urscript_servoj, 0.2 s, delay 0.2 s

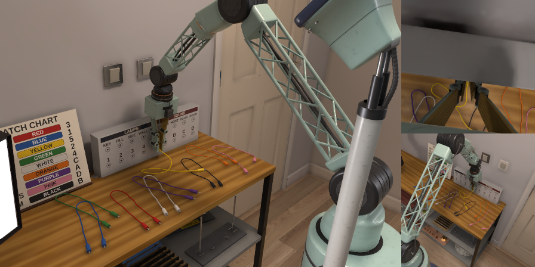R joints -3 42 95 -1 37 4, 890 43 66, 12 0 -99, -1 -100 0, 12. Torso joints 31. Camera -284 1011 849, 62 -66 -43, -71 -70 4
servoj([-0.0524, 0.7290, 1.6562, -0.0117, 0.6401, 0.0723])
rq_move(237)
set_torso([0.031])

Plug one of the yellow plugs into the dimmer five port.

servoj([-0.0530, 0.7406, 1.6302, -0.0123, 0.6484, 0.0728])
rq_move(255)
